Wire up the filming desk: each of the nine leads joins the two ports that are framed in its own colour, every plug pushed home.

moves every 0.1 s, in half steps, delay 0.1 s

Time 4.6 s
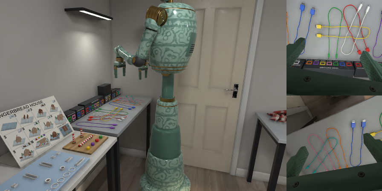C515 R497570677501600501454501411110e566526658 L448558627500600501454500411110e489520569

hold
L503506496498498500500
L509530479493494495500
L526570449484486485500e523512483
L550614412475476478500e540518476
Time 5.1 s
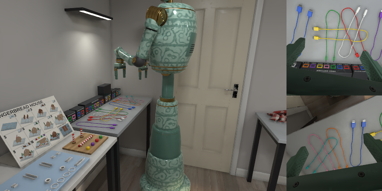C515 R497570677501600501454501411110e566526658 L449563624503600496457498410110e490520569

L580646375463470474500e554520464
L616664336452466468500e565520457
L653662303445466465500e574518451
L690642276441472465500e581514446
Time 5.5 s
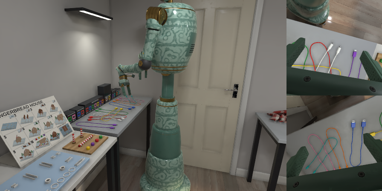C515 R497570677501600501454501411110e566526658 L470597593529591470477476406110e501524561

L716606266438478466500e583508444
L732564264438484466500e581500446
L727524282444488467500e574494451
L700492314454494471500e565490457
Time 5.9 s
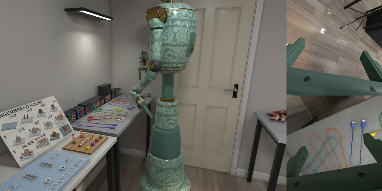C515 R497570677501600501454501411110e566526658 L518617542556558442480441422110e518526550

L659472358465498477500e551490467
L612470404476500484500
L558480450487500490500
L516492486
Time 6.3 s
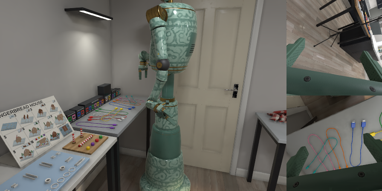C515 R497570677500600501454501411110e566526658 L550612514565533432470428437110e529524542

L498500502
hold
hold
hold
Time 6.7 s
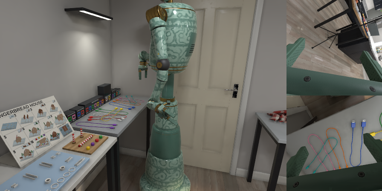C515 R497570677501600501454501411110e566526658 L551612513565532432470428437110e530524542

hold
L498500502
hold
hold
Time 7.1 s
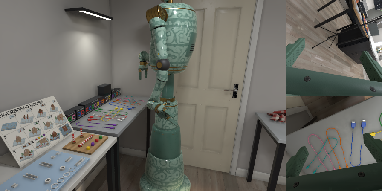C515 R497570677501600501454501411110e566526658 L550612513565532432470428437110e530524542

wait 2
R496498499500496502500
R486494500501488504500
R474490500503478507500e488500512
R464486501505466509500e483498516
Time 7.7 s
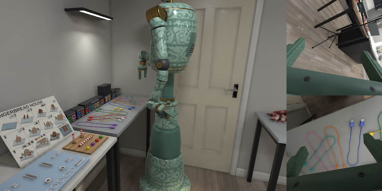C515 R495570677498600501460501408110e566526659 L550612514565532432470428437110e530524542

R453482501506456511500e480498523
R443478501510446512500e475498533
R438474499514438514500e472496538
R432470498518430515500e471492542
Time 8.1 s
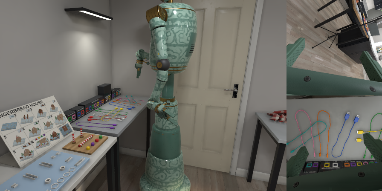C515 R484565677489599506495505400110e561526664 L550612514565532432470428437110e530524542

R429470499520424515500e469488546
R429468499524418514500e466486549
R429466499530412513500e466484553
R433466502535410511500e465480555
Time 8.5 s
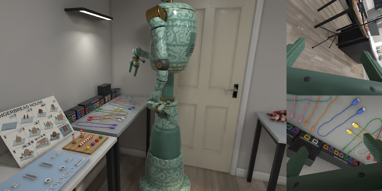C515 R468559676474596511551524417110e554523674 L550612514565532432470428437110e529524542

R437468505537410508500e465474555
R440470507542410506500e465470555
R444472510544412505500e469468556
R449474515548414503500e470466554
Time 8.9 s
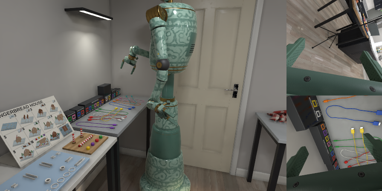C515 R454552678460590517587543478110e546518686 L550612514565532432470428437110e529524542

R455476519548418501500e474466551
R460478522549424497500
R466480523547430497500
R472484526545436497500
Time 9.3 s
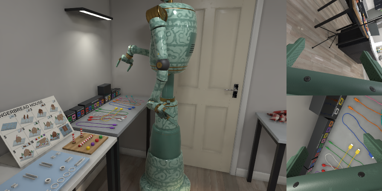C515 R444547682449583521581537546110e539510697 L550612514565532432470428437110e530524542

R475486529541444494500
R480488527537452494500
R484490524533460495500
R488490523527468496500
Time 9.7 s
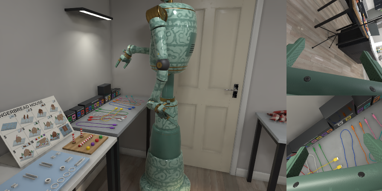C515 R439544688444579525555514583110e535502705 L550612514565532432470428437110e530524542

R491492517521476497500
R494496511512484498500
R497496506506492499500
hold
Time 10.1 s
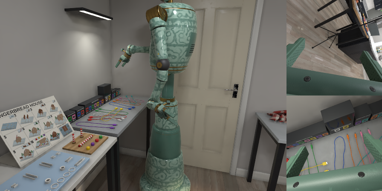C515 R437543691441577526541501591110e534498709 L550612514565532432470428437110e530524542

hold
R500500500500500500500 B500500501
B501501508
B503501520
B505502534
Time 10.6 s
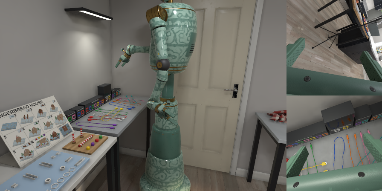C515 R436543690441577525539500592110e531498708 L552612514567532433471428437110e531524541

B507503545
B509504555
B510505563
B510506569
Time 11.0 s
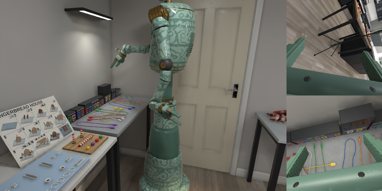C515 R423543675438577517527500596110e517498706 L560612515574532441479428434110e535524540

B511506572
B511506575
B511506575
B511505572
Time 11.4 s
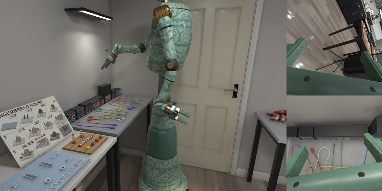C515 R405543646436577503505500600110e490498696 L574612519585532459494428431110e545524538

B510505566
B509505559
B508504551
B506503540
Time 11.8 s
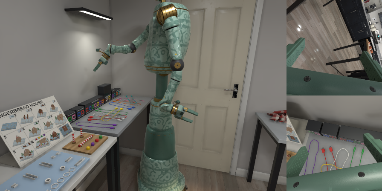C515 R395543615437577490485500599110e468498682 L586612526592532477508428431110e553524539

B504502528
B502501516
hold
hold
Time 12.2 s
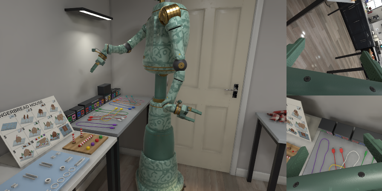C515 R392543601438577485476500597110e459498674 L591612530594532486515428432110e557524539

hold
hold
hold
R500502500 L500502500
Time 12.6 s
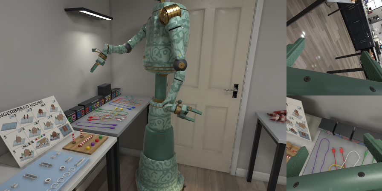C515 R393543601438577484476500597110e459498674 L591612530594532486515428432110e558524539

R500506500e500506500 L500506500e500506502
R502514500e498514502 L500514500e503516507
R502522500e498522502 L502522500e503524507
R500530500e498530502 L502532502e501532506
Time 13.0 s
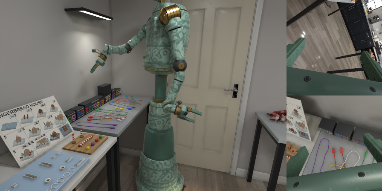C515 R393544601438577484476500597110e459499674 L591614530594532486515428432110e557526540

R498538500e498536500 L500538500e499540506
R500544500e498540500 L500546500e490544502
R500550500e500542500 L500552500e474546498
R500548500e500542500 L500550500e478546501
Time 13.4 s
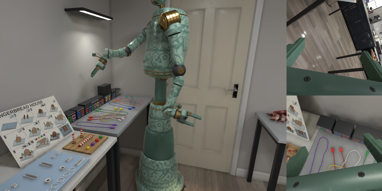C515 R393553601438577484476500597110e458507674 L591622530594532486515428432110e556534541

R500542500e498540500 L500542500e497542504
R500538500e498538502 L500538500e506540503
R502540500e498540500 L500540500e502540502
R500540500e500540500 L502542500e498542502
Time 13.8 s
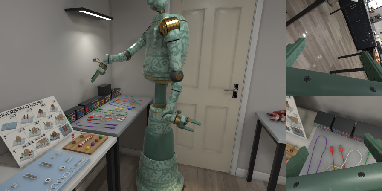C515 R393563601438577484476500597110e458516674 L591632530594532486515428432110e553544541

R500542500e500540500 L500542502e494542501
R500540500e500540502 L500540502e498540502
R500536502e498538502 L500538500e504540503
R500536502e498538502 L500538500e508540503
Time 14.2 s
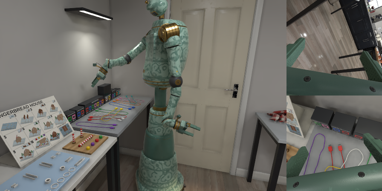C515 R393572601438577484476500597110e458525674 L591641530594532486515428432110e552553541

R502540500e498540500 L500540500e500540502
R502540500e498540500 L502540500e498540502
R500538500e498540500 L500538500e502540502
R500540500e498540500 L500540500e498540502
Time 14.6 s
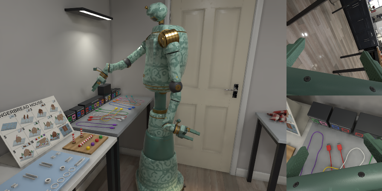C515 R393581601438577484476500597110e458534675 L591650530594532486515428432110e553561542

R500540500e498540500 L500540500e498540502
R500538500e498540502 L500538500e504538503
R500538500e498540502 L500538500e502540502
R500538500e498540502 L502538500e503538505
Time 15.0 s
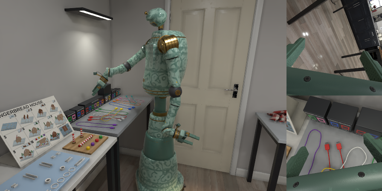C515 R393590601438577484476500597110e457542675 L591659530594532486515428432110e553570542

R502538500e498540502 L500538500e501540504
R502538500e498540502 L500538500e500540502
R500542500e498540500 L500540500e494540501
R500540500e496540501 L500540500e498540502
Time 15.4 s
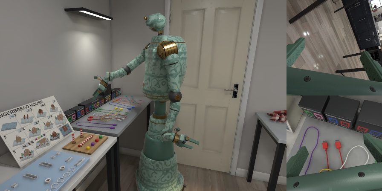C515 R393598601438577484476500597110e457551675 L591668530594532486515428432110e553579543

R500538500e496540501 L500540500e498540502
R500540500e496542501 L502540500e498540502
R500536500e496540501 L500538500e501538504
R500536500e496540501 L500536500e505538507
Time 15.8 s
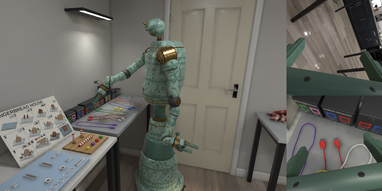C515 R393607601438577484476500597110e456560675 L591677530594532486515428432110e552588543

R500532500e496540501 L500534500e511536510
R500526500e493536503 L500526500e520532515
R500516500e493524503 L500518502e514522512
R502508500 L500510500e501512504
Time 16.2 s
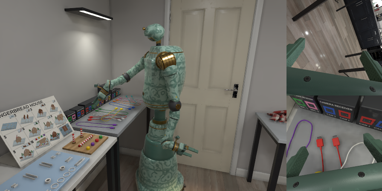C515 R393615601438577484476500597110e455569676 L591684530594532486515428432110e554595545

R502502500 Le496502501
hold
hold
hold
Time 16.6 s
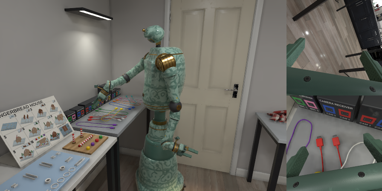C515 R393615601438577484476500597110e455570676 L591685530594532486515428432110e555597546

R490526497500498500460
R483548493500496500460
R481556491500496500460
R481556493500496500460
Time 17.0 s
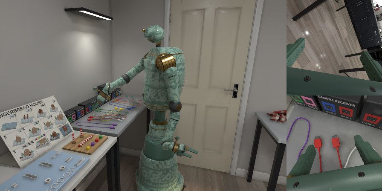C515 R390622600438577483474500597068e455571674 L591685530594532486515428432110e555597546

R481556493500496500462
R483552493
R489544494500498500500
R494536497
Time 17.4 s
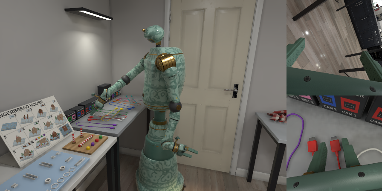C515 R386634599438577482472500596030e455573669 L591685530594532486515428432110e555597546

R498524500
R500514502
R500508500
hold
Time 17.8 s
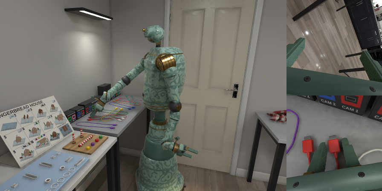C515 R385639599439577482472500596030e456574666 L591685530594532486515428432110e555597546

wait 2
R500500500
R500504500
R500506500
R502508500
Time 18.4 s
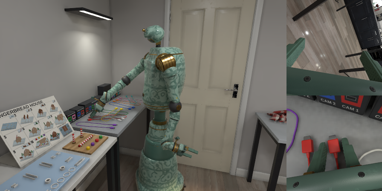C515 R385640598439577482472500596030e456574666 L591685530594532486515428432110e554597546

R500500500
hold
hold
hold
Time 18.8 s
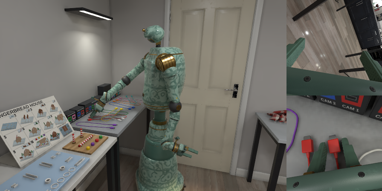C515 R385640598438577482472499596030e456574666 L591685530594532486515428432110e554597546

hold
hold
R502500500498500500470
hold
R500500500500500500500
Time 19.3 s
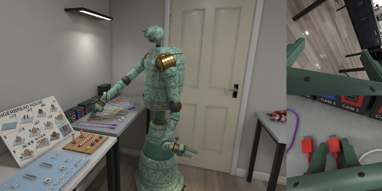C515 R385640598439577482472500596030e456574666 L591685530594532486515428432110e554597546

hold
hold
hold
R500472498
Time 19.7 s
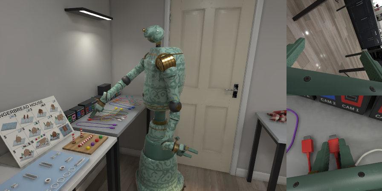C515 R385640598439577482472500596020e456574666 L591685530594532486515428432110e554597546

R501440496500502500500
R509416495500508500500
R518408499500514500500
R521426519500526500500
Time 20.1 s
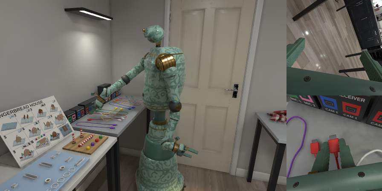C515 R386628598438577483474500597020e454572669 L591685530594532486515428432110e554597546

R518452543500540500500
R515482559500548500500
R512508567500550500500
R497540560500546498500
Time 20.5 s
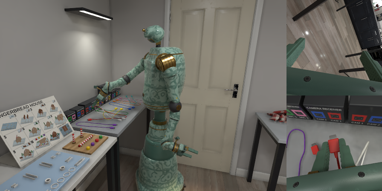C515 R390617605436577499500501600020e456573671 L591685530594532486515428432110e554597546

R479564547502538498500
R465558531502524500500
R459542520500512500500
R461522514
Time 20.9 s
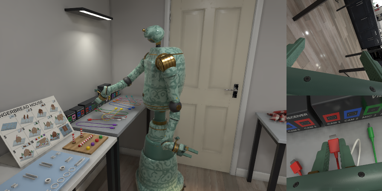C515 R387628616438577517527500596020e458576667 L591685530594532486515428432110e555597546

R470508510
R485502504
hold
R500498500
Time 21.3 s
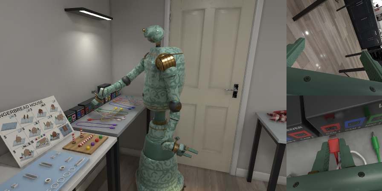C515 R380631618439577518529500596020e456574665 L591685530594532486515428432110e554597546

hold
R498500502
R493500503500502500500
R490498502502504500500
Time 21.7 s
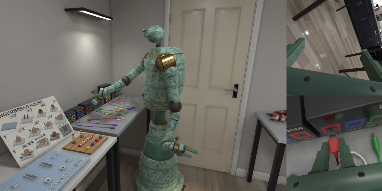C515 R380631618439577518529500596020e456574665 L591685530594532486515428432110e554597546

R490498502
R490498502500502500500
R491498505
R491500505
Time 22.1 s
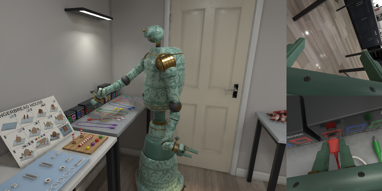C515 R377631619439577520531500595020e455573663 L591685530594532486515428432110e554597546

R489500504
R487500504
hold
hold
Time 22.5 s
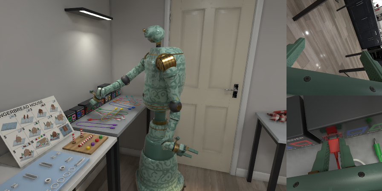C515 R376631619440577520531500595020e454573662 L591685530594533486515428432110e554597546

hold
R485500506
R476500509
R474500510
R476500511
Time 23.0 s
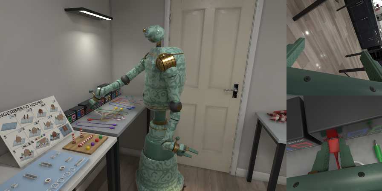C515 R375631619440578519531500595020e454572662 L591685530593533486515428432110e555597546

R478500509
R481500507501500504500
R489500504
R500500502
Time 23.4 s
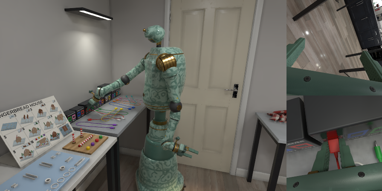C515 R375631620440578520531500595020e454572661 L591685530593533486515428432110e555597546

R502500502
hold
hold
R500498502500500500512
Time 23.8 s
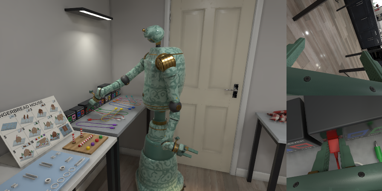C515 R375631620439577520531500595020e454572662 L591685530594532486515428432110e554597546

hold
hold
R502500498
hold
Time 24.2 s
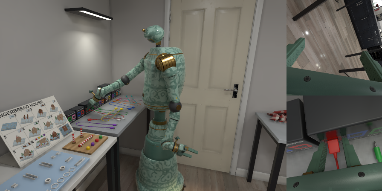C515 R375630620439577520531500595032e454572662 L591685530594532486515428432110e554597546

hold
hold
R517476493
R535450481498496502500
R555436470498488502500
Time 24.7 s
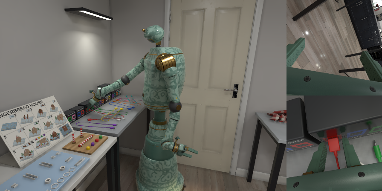C515 R376629619439577519530500595032e455573663 L591685530594532486515428432110e554597546

R569438456500480500500
R558462424502470500500
R540490395502460500500
R534508384500456500500
